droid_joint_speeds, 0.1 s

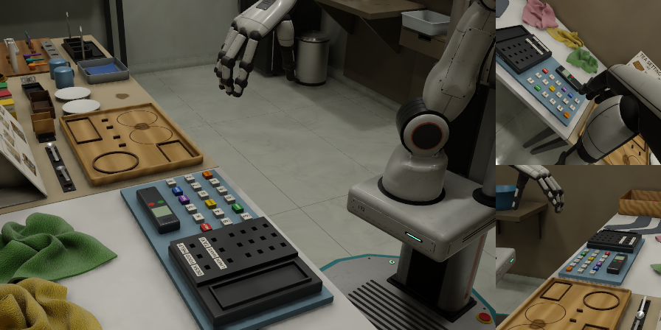R joints 46 -23 112 6 78 -74, 409 -199 241, 0 0 -100, 100 0 0, 136, tips 21 -15 175, 30 148 177, 6 149 178, -18 150 173, -40 147 146. Torso joints 324. Camera 1193 679 655, -57 -67 -47, -77 64 2

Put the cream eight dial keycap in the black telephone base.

[0.00, 0.00, 0.00, 0.00, 0.00, 0.00, 0.00, 0.000, 0.000, 0.000, -0.010, 0.000, 0.000, 0.000, -0.070, 0.000, 0.000, -0.010, 0.000, 0.000, 0.000, 0.000, 0.000]
